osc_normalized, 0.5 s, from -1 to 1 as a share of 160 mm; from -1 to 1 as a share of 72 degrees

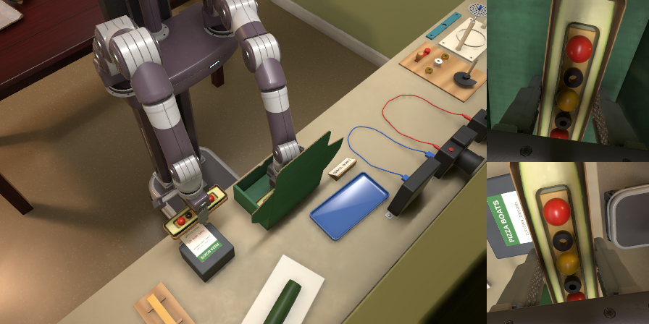R 464 -270 992, 0 0 -100, -100 0 0, 56. L 535 9 864, 0 0 -100, 100 1 0, 56. Base. Camera 935 -500 1985, -42 37 -83, 67 74 -1

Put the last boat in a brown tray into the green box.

[0.000, 0.000, 0.000, 0.000, 0.000, 0.000, -0.08, 0.002, -0.006, 0.003, 0.005, -0.003, -0.007, -0.40, 0.000, 0.000, 0.000]
